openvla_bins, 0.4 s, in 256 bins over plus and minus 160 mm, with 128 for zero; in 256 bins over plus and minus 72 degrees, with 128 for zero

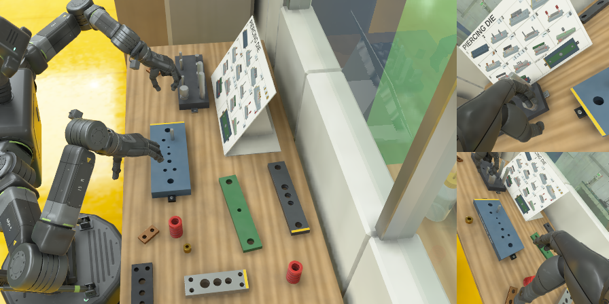R -247 33 1235, -1 67 74, 76 -47 44, 96, tips 15 -12 123, 21 106 124, 4 106 125, -13 107 122, -28 104 102. L -215 -225 1609, 1 68 74, -98 15 -13, 35, tips 15 -22 124, 24 -71 125, 6 -72 126, -10 -40 65, -21 -39 58. Base. Camera 1163, 1 -67 -74

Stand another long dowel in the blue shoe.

128 128 128 128 128 128 255 128 128 128 128 128 128 128 128 128 128 128 128 128 128 128 158 80 177 128 110 110 92 128 128 128 128 128 128 128 128 128 128 128 128 128 128 129 128 128 128
